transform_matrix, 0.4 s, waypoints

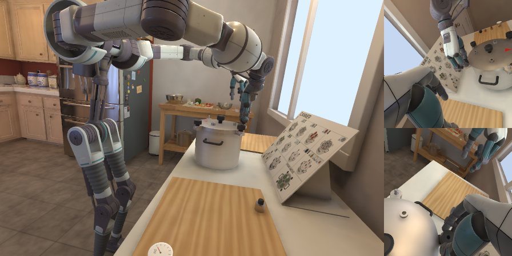R 728 8 1071, -3 -19 -98, 4 98 -19, 24, tips 21 35 153, 34 79 155, 9 80 154. L 690 253 1149, -1 0 -100, -62 78 0, 37, tips 21 -19 154, 21 -97 155, 9 -55 93. Base. Camera 646 -895 1213, -18 96 -24, 98 20 8
right matrix: -0.999 0.042 -0.030 0.728 0.047 0.981 -0.189 0.008 0.022 -0.190 -0.981 1.071; gripper: 0.024; thumb: 0.021 0.035 0.153; index: 0.034 0.079 0.155; middle: 0.009 0.080 0.154
left matrix: -0.783 -0.622 -0.007 0.690 -0.622 0.783 -0.004 0.253 0.008 0.002 -1.000 1.149; gripper: 0.037; thumb: 0.021 -0.019 0.154; index: 0.021 -0.097 0.155; middle: 0.009 -0.055 0.093
base: 0.000 0.000 0.000

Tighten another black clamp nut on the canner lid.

right matrix: -0.793 0.597 -0.120 0.728 0.609 0.780 -0.141 0.007 0.009 -0.186 -0.983 1.069; gripper: 0.009; thumb: 0.024 0.053 0.148; index: 0.032 0.069 0.152; middle: 0.008 0.072 0.152
left matrix: -0.783 -0.623 -0.007 0.691 -0.623 0.783 -0.004 0.253 0.008 0.001 -1.000 1.150; gripper: 0.036; index: 0.021 -0.096 0.155; middle: 0.009 -0.054 0.093
